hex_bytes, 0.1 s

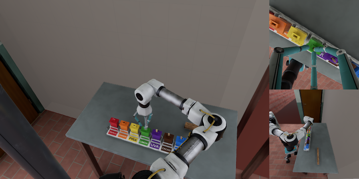R -21 995 686, -3 100 -1, 94 3 -34, 12, tips 0 -23 200, 7 3 199, -7 3 199. Base. Camera 1131, -6 70 71, 100 8 0

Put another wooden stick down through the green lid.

8488B577E800800800E7780080080081A8118037ED806809800800800
